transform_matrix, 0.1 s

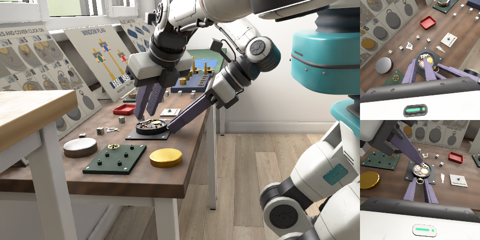R 433 61 19, 78 -5 -62, -7 -100 0, 24. L 499 83 62, 39 -46 -80, -74 -67 2, 23. Base. Camera 337 804 272, 11 -95 -31, -99 -9 -6
right matrix: 0.616 -0.069 0.785 0.433 -0.043 -0.998 -0.055 0.061 0.787 0.000 -0.618 0.019; gripper: 0.024
left matrix: 0.545 -0.740 0.394 0.499 -0.581 -0.672 -0.459 0.083 0.604 0.021 -0.797 0.062; gripper: 0.023
base: 0.000 0.000 0.000

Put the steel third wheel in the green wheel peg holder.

right matrix: 0.615 -0.070 0.786 0.433 -0.044 -0.998 -0.054 0.061 0.787 -0.002 -0.616 0.019; gripper: 0.014
left matrix: 0.538 -0.745 0.395 0.493 -0.582 -0.667 -0.465 0.071 0.610 0.020 -0.792 0.053
